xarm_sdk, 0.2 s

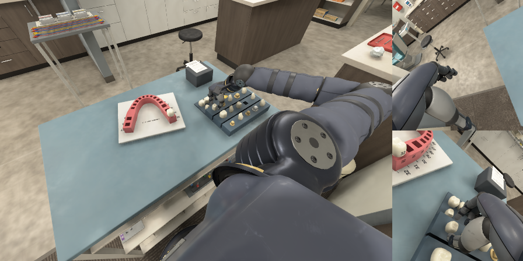R 366 -539 68, 0 0 -100, 97 -26 0, 17, tips 15 24 124, 16 69 126, 6 44 74, -10 40 66, -21 39 60. L 460 240 311, 0 0 -100, -100 0 0, 96, tips 15 12 123, 21 -106 124, 4 -106 125, -13 -107 122, -28 -104 102. Base. Head -52 52. Camera 97 -59 568, 38 -48 -79, -78 -62 0
right.set_servo_cartesian([365.7, -539.5, 68.3, -179.8, 0.0, 75.0])
right.set_gripper_position(154)
right.move_thumb(15.3, 24.0, 124.3)
right.move_index(15.7, 69.2, 125.6)
right.move_middle(6.0, 43.5, 74.2)
right.move_ring(-10.1, 40.1, 65.9)
right.move_little(-21.1, 38.7, 59.7)
left.set_servo_cartesian([460.0, 239.7, 310.5, -180.0, 0.0, -90.0])
left.set_gripper_position(850)
left.move_thumb(15.1, 12.0, 123.1)
left.move_index(21.1, -105.7, 124.2)
left.move_middle(4.0, -106.2, 125.3)
left.move_ring(-12.5, -106.9, 121.5)
left.move_little(-28.1, -104.4, 102.2)
base.move(0.0, 0.0, 0.0)
head.move(-51.6, 51.9)

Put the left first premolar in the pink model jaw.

right.set_servo_cartesian([366.0, -539.6, 59.7, -179.9, 0.0, 74.9])
right.set_gripper_position(106)
right.move_thumb(15.3, 27.9, 124.3)
right.move_index(15.7, 64.2, 125.6)
right.move_middle(5.9, 43.7, 73.7)
right.move_ring(-10.1, 40.1, 65.8)
right.move_little(-21.6, 38.7, 59.6)
base.move(0.1, 0.0, 0.0)
